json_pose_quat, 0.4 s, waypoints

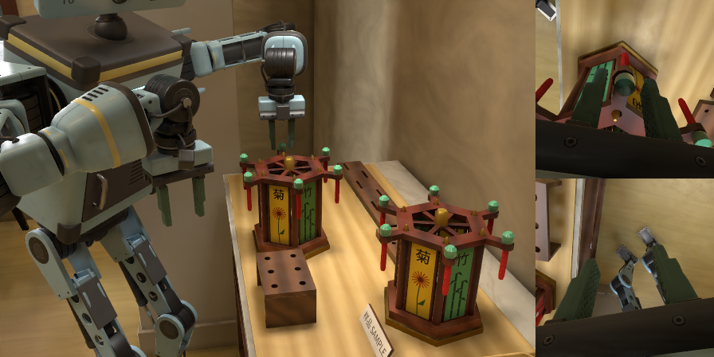R 411 -218 266, 0 0 -100, -48 -88 1, 52. L 367 253 232, -1 0 -100, 84 54 -1, 34. Base. Camera 936 -855 683, -44 80 -40, 88 47 -3
{"right": {"position": [0.411, -0.218, 0.266], "rotation": [0.003, 0.969, -0.247, 0.000], "gripper": 0.052}, "left": {"position": [0.367, 0.253, 0.232], "rotation": [0.004, -0.479, -0.878, 0.002], "gripper": 0.034}, "base": [0.000, 0.000, 0.000]}

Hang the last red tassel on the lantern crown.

{"right": {"position": [0.411, -0.218, 0.265]}, "left": {"position": [0.353, 0.273, 0.297], "rotation": [0.001, -0.484, -0.875, 0.000]}}
